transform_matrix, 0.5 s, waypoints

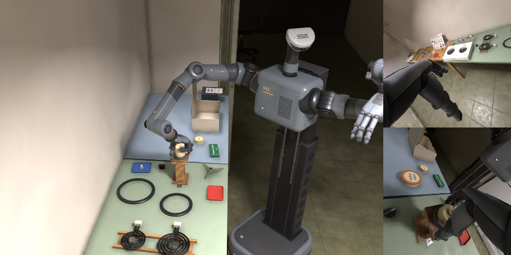R 539 -244 161, 0 0 -100, -99 11 0, 76, tips 17 -1 125, 28 92 125, 6 92 125, -13 41 67. L 339 502 547, 0 0 -100, -100 0 0, 96, tips 17 13 122, 29 -106 123, 6 -107 125, -18 -107 121. Camera 1549 922 1250, -58 -62 -52, -73 68 0
right matrix: -0.106 -0.994 0.003 0.539 -0.994 0.106 0.003 -0.244 -0.004 -0.003 -1.000 0.161; gripper: 0.076; thumb: 0.017 -0.001 0.125; index: 0.028 0.092 0.125; middle: 0.006 0.092 0.125; ring: -0.013 0.041 0.067
left matrix: 0.000 -1.000 0.001 0.339 -1.000 0.000 0.001 0.502 -0.001 -0.001 -1.000 0.547; gripper: 0.096; thumb: 0.017 0.013 0.122; index: 0.029 -0.106 0.123; middle: 0.006 -0.107 0.125; ring: -0.018 -0.107 0.121

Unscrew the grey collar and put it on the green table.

right matrix: -0.106 -0.994 0.004 0.539 -0.994 0.106 0.003 -0.244 -0.003 -0.004 -1.000 0.159; gripper: 0.075; thumb: 0.017 0.001 0.124; index: 0.028 0.091 0.125; middle: 0.006 0.091 0.125; ring: -0.013 0.040 0.067
left matrix: 0.001 -1.000 0.001 0.339 -1.000 -0.001 0.001 0.503 -0.001 -0.001 -1.000 0.547
